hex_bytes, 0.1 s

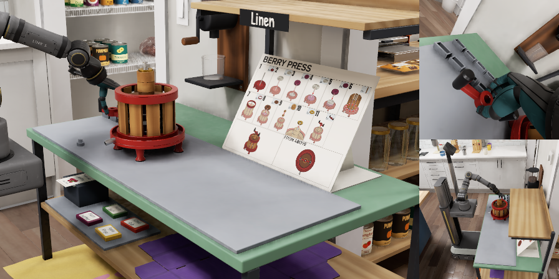R -300 480 1833, 0 100 0, 82 0 58, 26, tips 13 19 104, 18 59 105, 4 57 105. Base. Camera 558, 0 30 95, 100 0 0

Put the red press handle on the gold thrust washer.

79582C6E9800800800DB7800800800800800800800800800800800800
